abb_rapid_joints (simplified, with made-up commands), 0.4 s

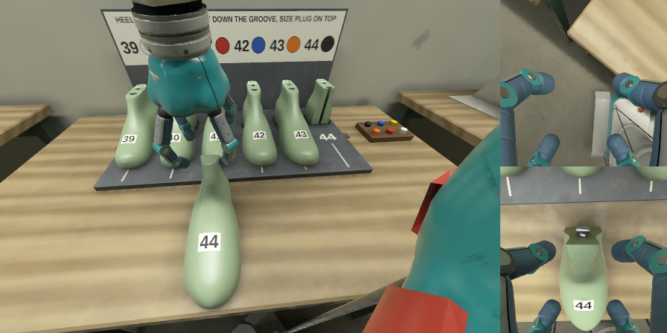R joints 77 45 -83 125 -107 86 89, 346 -142 151, 11 -8 -99, -99 -14 -9, 63, tips 0 -38 123, 38 0 123, 0 38 123, -38 0 123. L joints 49 83 -48 135 -107 80 23, 385 326 223, 31 0 -95, 71 -66 23, 65, tips 0 39 123, 39 0 123, 0 -39 123, -39 0 123. Torso joints 511. Base. Head -40 43. Camera 139 -53 310, 56 -47 -68, -65 -76 0
T_ROB_R: MoveAbsJ [76.7,44.7,-82.6,125.1,-107.1,85.9,88.9], v10, fine, tool0;
T_ROB_R: g_MoveTo 62.8;
T_ROB_R: Set_thumb [0.0,-38.0,123.0];
T_ROB_R: Set_index [37.9,0.0,122.7];
T_ROB_R: Set_middle [0.0,38.3,122.9];
T_ROB_R: Set_ring [-37.7,0.0,122.7];
T_ROB_L: MoveAbsJ [49.5,83.1,-48.4,135.1,-107.5,80.0,23.4], v10, fine, tool0;
T_ROB_L: g_MoveTo 65.4;
T_ROB_L: Set_thumb [0.0,39.4,123.3];
T_ROB_L: Set_index [39.1,0.0,122.9];
T_ROB_L: Set_middle [0.0,-39.4,123.0];
T_ROB_L: Set_ring [-39.3,0.0,123.0];
Set_torso [510.9];
Set_base [0.0,0.0,0.0];
Set_head [-40.3,42.9];

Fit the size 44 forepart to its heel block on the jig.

T_ROB_R: MoveAbsJ [75.1,43.6,-83.9,124.1,-109.5,85.2,89.1], v40, fine, tool0;
T_ROB_R: Set_thumb [0.0,-38.2,123.3];
T_ROB_R: Set_index [38.3,0.0,122.6];
T_ROB_R: Set_middle [0.0,37.9,122.9];
T_ROB_R: Set_ring [-37.9,0.0,122.7];
T_ROB_L: Set_thumb [0.0,38.7,123.1];
T_ROB_L: Set_index [39.3,0.0,123.0];
T_ROB_L: Set_middle [0.0,-38.7,122.8];
T_ROB_L: Set_ring [-39.1,0.0,123.1];
